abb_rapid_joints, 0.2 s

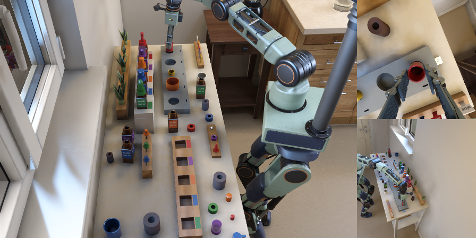R joints 37 70 -9 36 13 71 -50, 593 -442 85, 10 1 -100, 12 -99 0, 38. Torso joints 403. Base. Camera 200 1086 1067, 16 -70 -69, -97 -22 0
MoveAbsJ [37.0,69.7,-9.0,35.7,13.3,71.3,-50.5], vmax, fine, tool0;
g_MoveTo 38.0;
Set_torso [403.4];
Set_base [0.0,0.0,0.0];

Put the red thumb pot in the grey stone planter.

g_MoveTo 34.3;
Set_base [0.1,-0.3,0.0];
